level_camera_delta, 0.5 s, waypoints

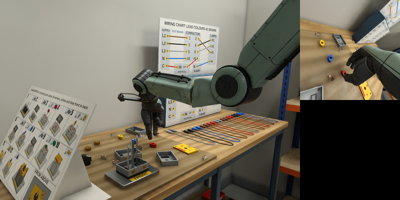R 11 328 975, 9 100 -2, 21 0 98, 29, tips 19 32 148, 31 80 150, 8 80 150, -13 48 79. Base. Camera 399, 0 19 98, 100 -2 0

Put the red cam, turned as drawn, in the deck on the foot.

R504543499500500500501t500500500i500501501m500501499r500500500
